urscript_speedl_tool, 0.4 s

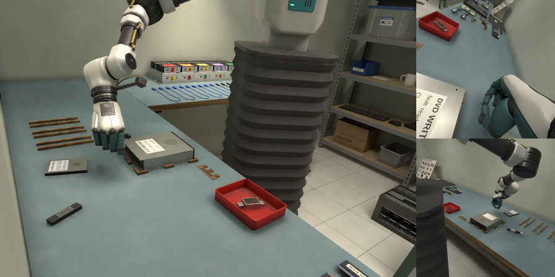R -203 372 707, 9 100 -1, 35 -4 -94, 0, tips 18 37 106, 20 52 108, 7 44 67, -10 41 61, -21 38 55. Base. Camera 1226, 4 40 92, 100 -9 0

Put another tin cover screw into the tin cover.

speedl(in_tool([0.018, -0.001, -0.006, 0.00, -0.13, 0.45]), a=5)
rq_move(255)
set_thumb([0.000, 0.000, 0.000])
set_index([0.000, 0.000, 0.000])
set_middle([0.000, 0.000, 0.000])
set_ring([0.000, 0.000, 0.000])
set_little([0.000, 0.000, 0.000])
set_base([0.000, 0.000, 0.000])
